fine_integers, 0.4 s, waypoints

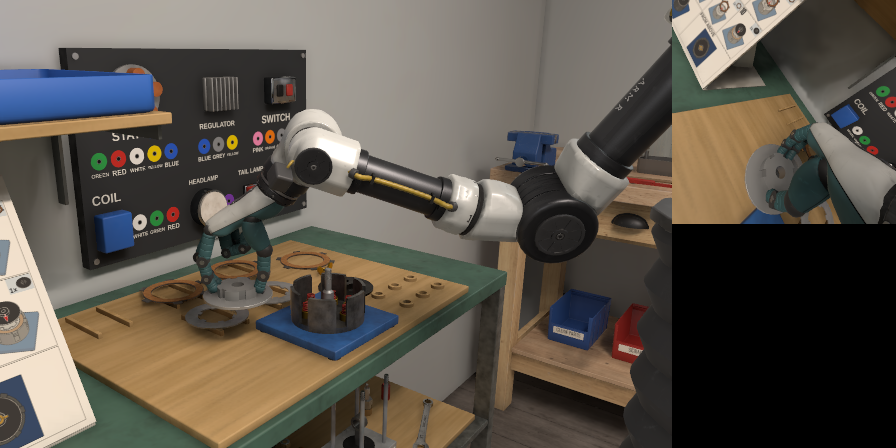R 548 -392 98, 0 -1 -100, 96 -26 0, 47, tips 15 14 125, 24 76 126, 6 76 125, -10 40 59, -19 37 59. Base. Camera 506 402 405, -11 -95 -27, -99 12 1
54825,-39234,9773,24904,19015,-80,4721,1488,1411,12451,2357,7624,12586,645,7640,12544,-953,3986,5948,-1913,3660,5857,0,0,0

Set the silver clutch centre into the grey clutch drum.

41935,-41657,14980,24919,19033,-160,3214,1607,2583,12284,2284,7033,12519,644,7116,12425,-973,3996,5880,-1814,3670,5903,-2,27,0
